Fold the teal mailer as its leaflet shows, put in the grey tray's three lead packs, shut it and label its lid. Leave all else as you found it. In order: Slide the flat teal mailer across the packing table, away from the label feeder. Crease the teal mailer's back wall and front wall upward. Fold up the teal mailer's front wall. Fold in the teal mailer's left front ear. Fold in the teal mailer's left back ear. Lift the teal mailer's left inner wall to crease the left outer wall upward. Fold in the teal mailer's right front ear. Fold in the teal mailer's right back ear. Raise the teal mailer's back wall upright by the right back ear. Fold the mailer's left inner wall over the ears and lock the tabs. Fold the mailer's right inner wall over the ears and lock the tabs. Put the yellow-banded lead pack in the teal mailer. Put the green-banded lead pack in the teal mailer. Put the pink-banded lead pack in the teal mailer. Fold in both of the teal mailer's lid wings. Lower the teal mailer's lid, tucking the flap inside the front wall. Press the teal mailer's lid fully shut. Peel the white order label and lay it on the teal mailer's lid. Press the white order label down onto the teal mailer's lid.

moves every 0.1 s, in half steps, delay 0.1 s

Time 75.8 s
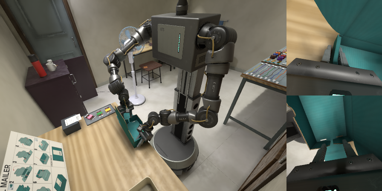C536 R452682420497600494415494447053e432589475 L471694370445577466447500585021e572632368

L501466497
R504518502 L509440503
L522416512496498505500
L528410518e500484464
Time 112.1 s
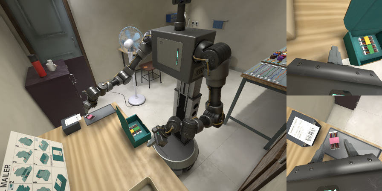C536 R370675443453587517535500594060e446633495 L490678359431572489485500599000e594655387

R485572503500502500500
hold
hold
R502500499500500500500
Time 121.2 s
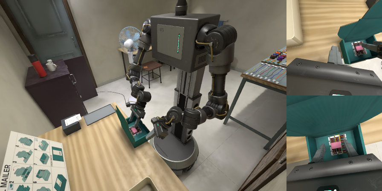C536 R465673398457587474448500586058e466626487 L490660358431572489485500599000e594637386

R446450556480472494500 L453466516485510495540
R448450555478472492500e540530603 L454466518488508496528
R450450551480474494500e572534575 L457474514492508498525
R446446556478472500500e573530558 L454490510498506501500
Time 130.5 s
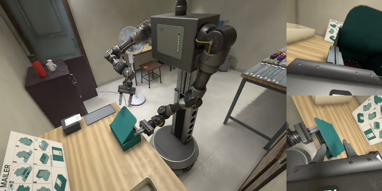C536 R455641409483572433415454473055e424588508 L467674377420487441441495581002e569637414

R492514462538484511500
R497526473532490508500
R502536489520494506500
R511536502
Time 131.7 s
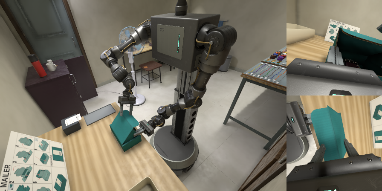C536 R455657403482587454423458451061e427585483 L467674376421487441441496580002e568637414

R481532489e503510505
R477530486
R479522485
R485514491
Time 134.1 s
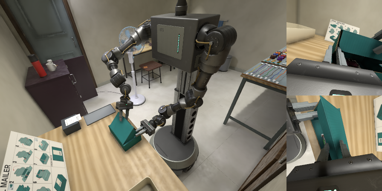C536 R450666401484587453426458448034e427588486 L470675378421487441441495580015e570638414

R502504499498500501500 L550490530508510471497
R507512500494500509500 L541480516513514465500
R512522504488500515500 L531474499518516465497e592494429
R513528506486500519500 L518470488519516466500e570492424
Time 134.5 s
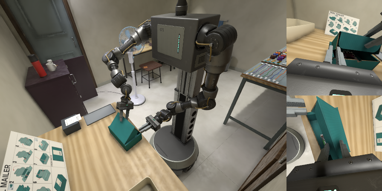C536 R450667401481585451427454449034e428589486 L479672382416506446446500584009e588638409

R510530508486500519500 L511472488519518466500
R507530507486500519500 L499478491516520466500
R507530507484500520500e509514496 L490480492514522467500
R506530506485500521500e510508479 L478484495513524468500
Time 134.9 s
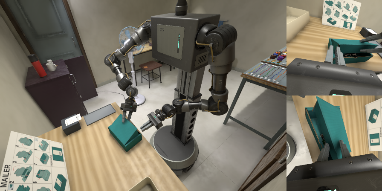C536 R452672402470577443434440454034e430594489 L480667381415532459457501590009e599637395

R503528505487500520500 L469488496510526467497
R502518503 L464492500510526467500
L462494501510526467491
L460494504510526467500
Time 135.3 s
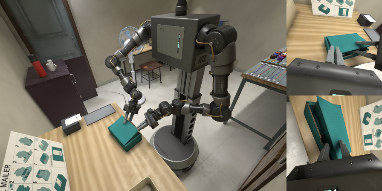C536 R453676402462569438441430459034e432595485 L475665380418552476473502596000e596636382

L457496507508526468500
L445510514508522471500
L438520521506516480500
L454516520504510488500
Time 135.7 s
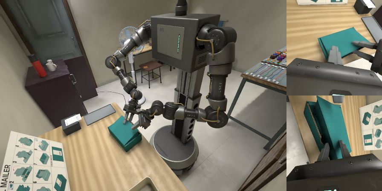C536 R453676402462569438441430459034e432595485 L465665382427568491489501599000e583633370

L480508513
hold
R501502502500502500500
hold
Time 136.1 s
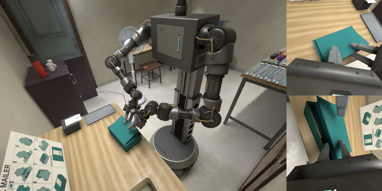C536 R453676402462569438441430459034e432595485 L461667384430571494492500600000e575633370

hold
R499500503 L499500503
R500500500 L503506505
R501500502500500500512 L508514509
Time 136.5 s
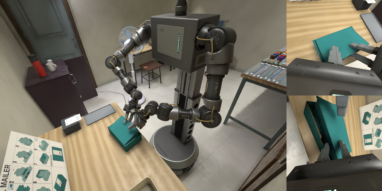C536 R453676402462569438441430459034e432595485 L461667384430571494492500600000e575633370

R502494503 L512520511500502500500
R505484511500500500506 L509518511
R509468537e485486524 L507514507
R508452564498502504492e482486538 L503508505
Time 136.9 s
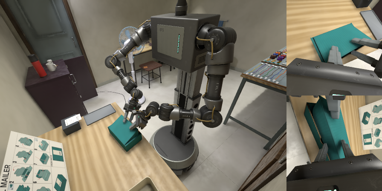C536 R454674404462569438441430459045e431595485 L463670386429571495493500600000e577634371

R487458575495508510500e487490528 L502508503
R461474575495514518500e499504510 L502506503
R444486565496516519494e513520501 L504506502
R447490554497516521500e524538504 L502506499
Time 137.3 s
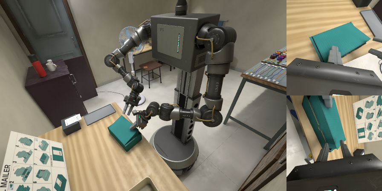C536 R450667418454564439444425464031e429593491 L463671387429570495493500600000e578633371

R455492541496514519500e540570543
R458492539496514519500e559596595 L501504502
R444492539495518525500e580610624 L503512505
R422488538493524533500e591596611 L504520507
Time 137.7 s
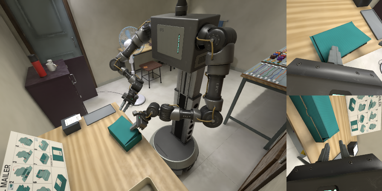C536 R442666426442557442450419470031e435604499 L463672386429570495493500600000e578634371

R408488531493526538497e584574574 L506528506
R403486523493526538500e563550538 L504530502
R396484512492524536500e545536518 L504528500
R389484510491520537500e538528511 L503524501
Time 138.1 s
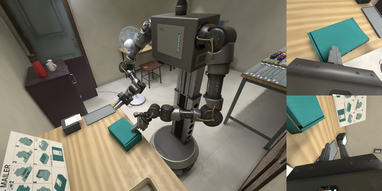C536 R425663432422539451466408480028e450618515 L464677388429571495493500600000e579634372

R382482510490516533500e531520511 L501520502
R381482511491512527500e521514510 L499514503
R378482510492508522500e500500507 L501482487500498500500
R373484510492502517500 L502442466502494499500
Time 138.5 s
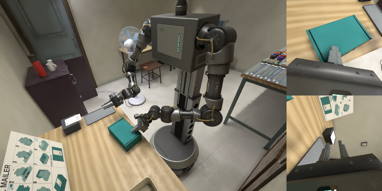C536 R403660433411519458484402489028e455622517 L464680388429571495493500600000e579634373

R372482509490498514500 L502412437500490500500
R374482508489496509500 L503408420500486500500
R377490501492496505500 L503412410500486500500
R378502491494494502500 L503414410500486500500e488484463
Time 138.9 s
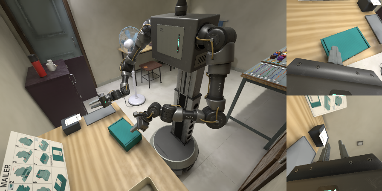C536 R379657435410509456493400495028e450619517 L465664376430571490486500599000e580633368

R410508487496496500500 L504440433500490500500
R452506493 L502470463500494500500
L502494492
hold
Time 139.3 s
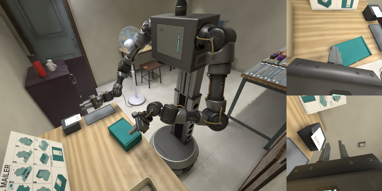C536 R364658433411507454493400497028e446616510 L466654364431571486480500598000e578630363

hold
hold
hold
R498500497
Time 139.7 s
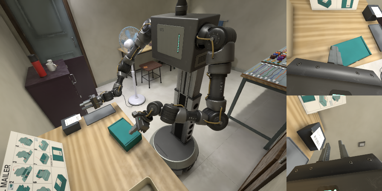C536 R364658433411507454493400497028e446616510 L466654365431571486480500598000e578630363

hold
hold
hold
hold
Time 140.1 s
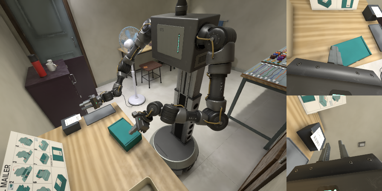C536 R364658433411507454493400497028e446616510 L466654365431571486480500598000e578630363

hold
R500506500 L500506500
R500520500e498516497 L500518500e500518500
R502538499e499534498 L500536500e500536500
R502552499e501548497 L500552500e502548499
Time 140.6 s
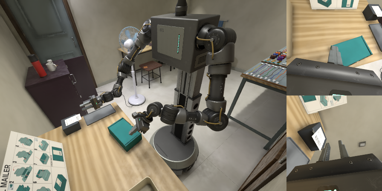C536 R364660433411507454493400497028e446617509 L466656365431571486480500598000e578631363

R499554498e504550495 L500556500e503548501
R500554500e504550495 L500554500e504546500
R500548500e502548499 L501548502e500546500
R501544502e498544501 L500544500e500546500
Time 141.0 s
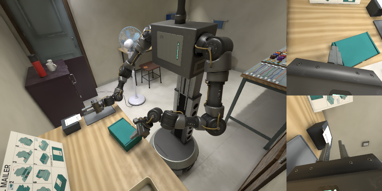C536 R364671433411507454493400497028e447627509 L466667365431571486480500598000e579640363

R500540500e496542505 L500540500e498546501
R500530500e493538512 L500530500e496544500
hold
hold
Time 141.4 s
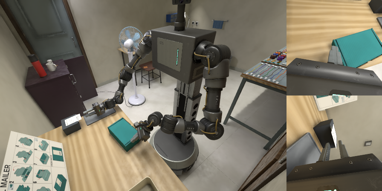C536 R364678433411507454493400497028e446635509 L466674365431571486480500598000e578649363

hold
hold
R500502500
hold
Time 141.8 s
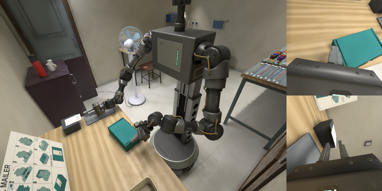C536 R364677433411507454493400497028e446636510 L466674365431571486480500598000e578650363

R487502494
R471504488
R460502483501500502500
R465502482
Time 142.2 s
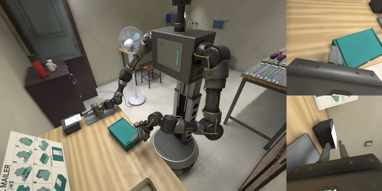C536 R360678431411507454494400497028e446636507 L466674365431571486480500598000e578650363

R469502485
R472500487
R481498489
R492500495
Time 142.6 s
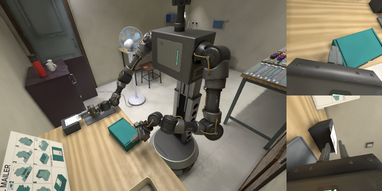C536 R354678428411507454494400497028e446635499 L466674365431571486480500598000e578650363

hold
R501500502500500500472
hold
R500500500
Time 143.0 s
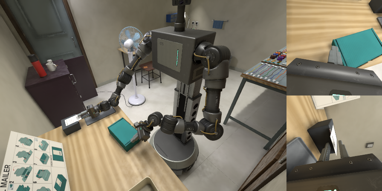C536 R354678428411507455494400497022e446635497 L466674365431571486480500598000e578650363

hold
hold
hold
R514490510499504498500
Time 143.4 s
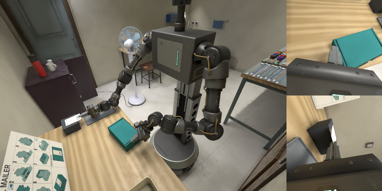C536 R354678428411506455494400497000e446635497 L466674365431571486480500598000e578650363

R532476520500510500500
R553450530500518500500
R568432525500524500500
R585438509500524500500
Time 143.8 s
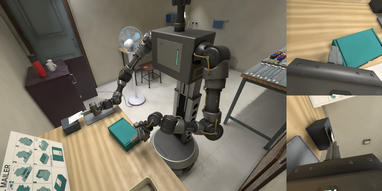C536 R361672432408507462494400497000e445635506 L466674365431571486480500598000e578650363

R601460490500524500500e526522481
R608480475500522500500e550538449
R611492466500522500500e581554431
R613498465500520500500e607562426 L500500500
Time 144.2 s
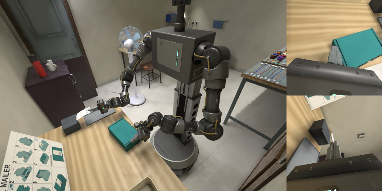C536 R380665430403508476492400498000e449638506 L466674365431571486480500598000e578650363

R614500467500516500500e617558431
R614502467500512500500e621550441
R611502466500508500500e622540449
R615502464500502500500e624534460
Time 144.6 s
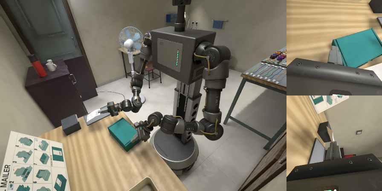C536 R402665423402509485491400498000e470649494 L466674365431571486480500598000e578650363

R613500465500496500500e624526474
R615500464500490500500e622522490
R613500465500486500500e623516502
R611502466500480500500e617512515
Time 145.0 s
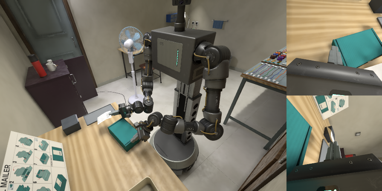C536 R424665416402510481490400498000e494655488 L466674365431571486480500598000e578650363

R613504465499476498500e602508525
R606510462500472500500e567506533
R593518459500470500500
R567532459500470500500
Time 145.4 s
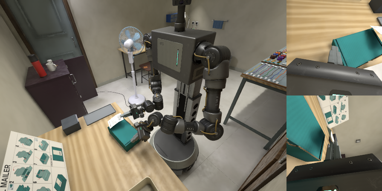C536 R445666409407510466490401496000e514657492 L466674365431571486480500598000e578650363

R541542464501470497500
R521542477506472494500
R508534490508476490500
R501526497511480488500
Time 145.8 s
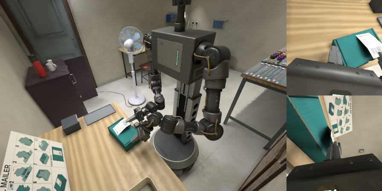C536 R453674403415514449489401492000e514658498 L466674364431571486480500598000e578650363

R499522498511484488500
R500514500508490490500
R500506500
hold
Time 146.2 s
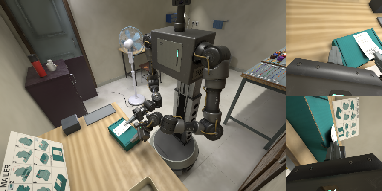C536 R453677403421523443483403485000e509659504 L466674365431571486480500598000e578650363

hold
L465500527500508500500
L432502553500516500500
L408502571500520500500
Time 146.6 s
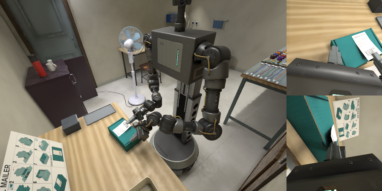C536 R453677403421523443483403485000e509659504 L462674367430571488483500599000e576650363

L406504573500520500500
L409502573500520500500
L414504570500520500500
L430514555500516500500
